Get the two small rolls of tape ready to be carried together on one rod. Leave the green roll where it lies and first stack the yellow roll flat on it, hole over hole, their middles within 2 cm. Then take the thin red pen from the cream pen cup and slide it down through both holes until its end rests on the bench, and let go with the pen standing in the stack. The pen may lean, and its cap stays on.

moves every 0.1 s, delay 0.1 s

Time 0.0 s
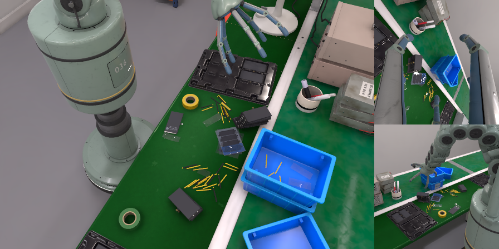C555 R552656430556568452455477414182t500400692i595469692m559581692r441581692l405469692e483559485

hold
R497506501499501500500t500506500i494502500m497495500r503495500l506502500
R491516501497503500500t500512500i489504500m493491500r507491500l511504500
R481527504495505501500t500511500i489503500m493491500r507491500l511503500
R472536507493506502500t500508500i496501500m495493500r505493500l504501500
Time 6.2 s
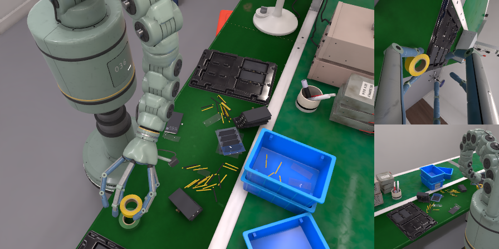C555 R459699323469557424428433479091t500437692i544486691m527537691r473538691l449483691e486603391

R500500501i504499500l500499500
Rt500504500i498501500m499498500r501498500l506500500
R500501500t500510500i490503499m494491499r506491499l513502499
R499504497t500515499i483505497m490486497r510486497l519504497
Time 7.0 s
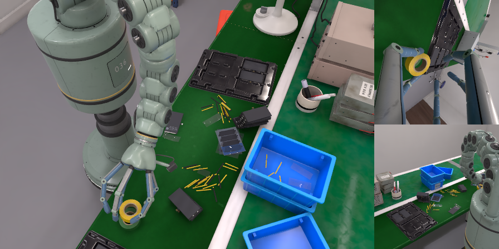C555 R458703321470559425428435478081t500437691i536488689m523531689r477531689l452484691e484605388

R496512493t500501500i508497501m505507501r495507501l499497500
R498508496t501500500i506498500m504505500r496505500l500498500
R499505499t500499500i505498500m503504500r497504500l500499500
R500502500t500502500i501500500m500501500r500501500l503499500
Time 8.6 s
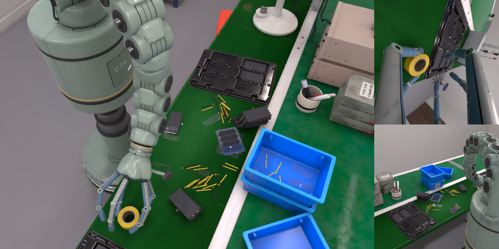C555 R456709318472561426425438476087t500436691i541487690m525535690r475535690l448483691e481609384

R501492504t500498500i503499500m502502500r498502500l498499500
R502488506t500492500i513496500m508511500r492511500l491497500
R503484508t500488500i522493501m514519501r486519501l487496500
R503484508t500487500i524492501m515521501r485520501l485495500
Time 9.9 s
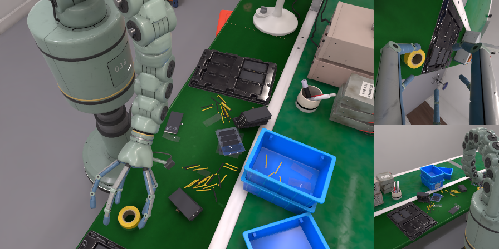C555 R458700322472561426426438476135t500426691i570477691m543559691r457560692l429477691e483600389

Rt500482501i548484487m512516500r488516500l452484487
Rt500484500i545485482m512516499r488516499l454485480
Rt500490500i530490483l471490483
Rt500493499i514496490l487496491
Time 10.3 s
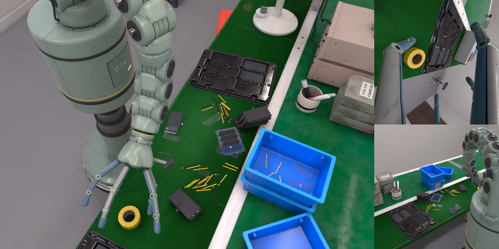C555 R458700322472561426426438476181t500405692i624460676m558579691r443579692l375459676e483600389

Ri510497492l493498495
Rl495498496
R500499500i504499496l495498496
hold
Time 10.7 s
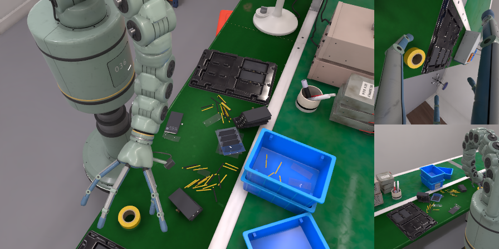C555 R458700322472561426425438476182t500399691i637455666m559581691r441581691l364456668e483600389

hold
Re501501505
hold
hold
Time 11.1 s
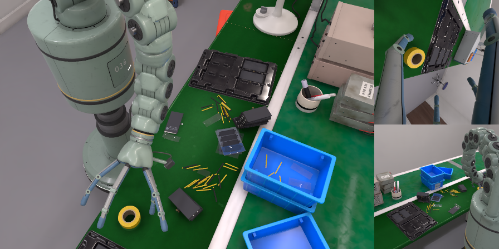C555 R458700322472561426425438476182t500399691i638455665m559581691r441581691l361455665e483600389

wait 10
R500499500
hold
R500500500
hold
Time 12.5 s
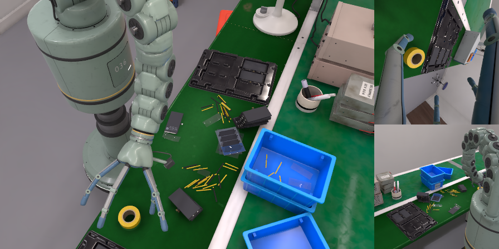C555 R458700322472561426425438476182t500399691i638455665m559581691r441581691l361455665e484600390

hold
hold
hold
R500499500
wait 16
R504495502501497503500t500504500m497496500r502497500
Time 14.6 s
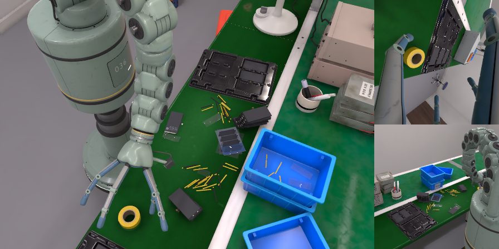C555 R458700322472561426425438476182t500399691i638455665m559581691r441581691l361455665e484600390

R510489504501494506500t500510500m494492500r506492500
R516483506501491510500t500512500m493490500r507490500
R520480508502488512500t500510500m493491500r507491500
R522479510503486514500t500507500m493490500r507491500
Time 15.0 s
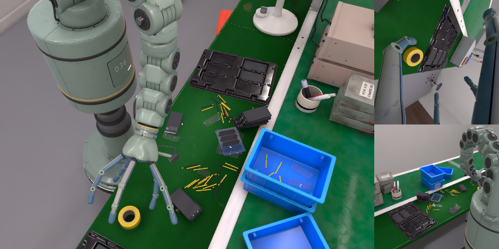C555 R462694324473560424435431468163t500412692i638455665m552571692r448571692l361455665e486597393

R523479512503486514500t500505500m493491500r507491500
R525481512503487514500t500505500m493490500r507491500
R525482512502487514500t500507500m493490500r507491500
R525485514502486513500t500508500m493490500r507491500
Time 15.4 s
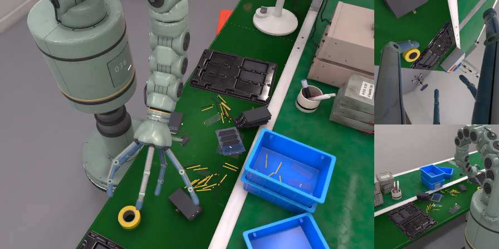C555 R473686328477558422458422454137t500420692i638455665m542558691r457559692l361455665e492590403

R526486515503485513500t500509500m493490500r507491500
R527487516503485513500t500509500m493490500r507491500
R529488516503485513500t500509500m493490500r507490500
R528489516502485513500t500509500m493490500r507490500
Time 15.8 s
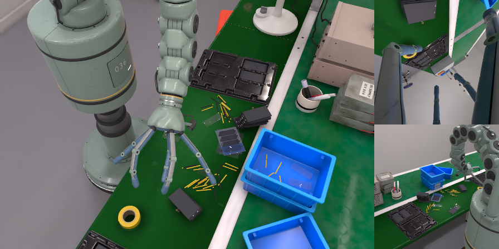C555 R484680335484557420484418445109t500432692i638455665m533545691r466547692l361455665e496585413

R527490516502486512500t500510500m493490500r507490500
R527492517502485512500t500510500m493490500r507490500
R528493518502485512500t500509500m493490500r507490500
R528494519502485512500t500511500m493490500r507490500
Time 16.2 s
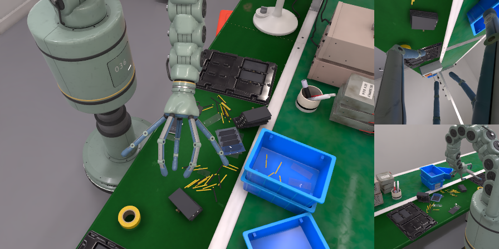C555 R496676342491557418512419442079t500445692i638455665m524533692r475534692l361455665e500582422

R529494519502485512500t500512500m493490500r507490500
R530494520502484512500t500512500m497496500r503496500
R531494520502484512500t500513500m498497500r503495500
R531495521501484511500t500513500e505494522
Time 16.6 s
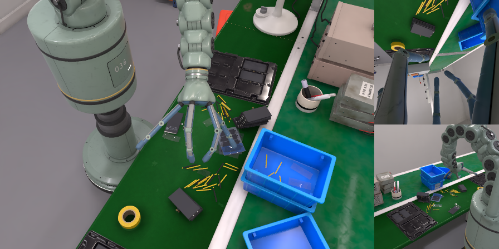C555 R509673350499558419539425446053t500461692i638455665m517523692r482524692l361455665e502579431

R532496521501483510500t500502499r501498499e505496523
R532496522500483510500t500505498i499500501m496495498r504495498l502501502e505496521
R532497522500483510500t500504500i501500500m500499500r500499500l501500500e505495518
R533498524500483510500t500503501e505496517
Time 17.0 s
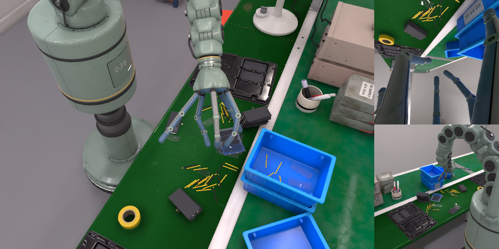C555 R523672360510559420561433458039t500470690i638455665m514519691r486519690l363455666e504577439

R534499524500483510500t500499501l498499498e505497517
R535499525500482510500t500502500e504497517
R536499525499482509500e504498516
R536499525499482508500t500502500l501500501e505498515
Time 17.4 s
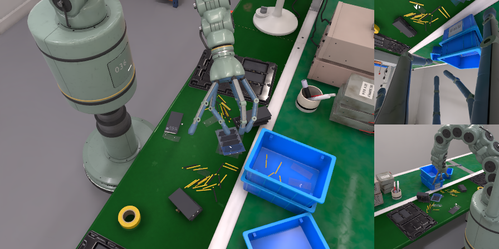C555 R537671370520561423579444476040t500473692i639455665m515521691r485521691l361455665e506576446

R535499525499482508500
R535499524498482509500
R535499524498482509500
R535500524498481508500
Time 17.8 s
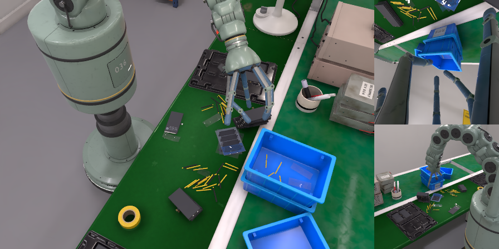C555 R553671381531563428589455498039t500474692i639455665m515521691r485521691l362455666e508575451

R535499524497481507500
R535500524497481507500
R534502524498481507500
R533503523498481506500
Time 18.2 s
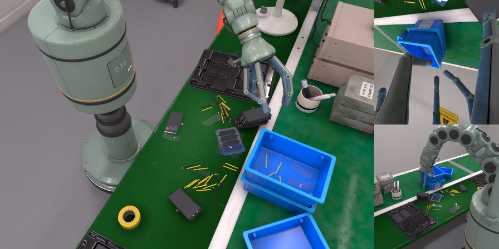C555 R568671392541564435591465524039t500474692i639455665m515521691r485521691l362455666e510576454

R533503523499481506500
R533503522499480505500
R532503520499480504500
R531505520499480504500
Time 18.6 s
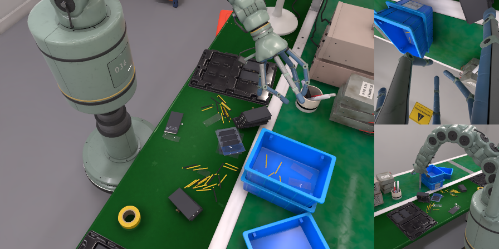C555 R582673402552566446584474549039t500474692i639455665m515521691r485521691l362455666e513577454

R532505519500480503500
R533507518502480502500
R532510519504479501500
R532512516506479500500
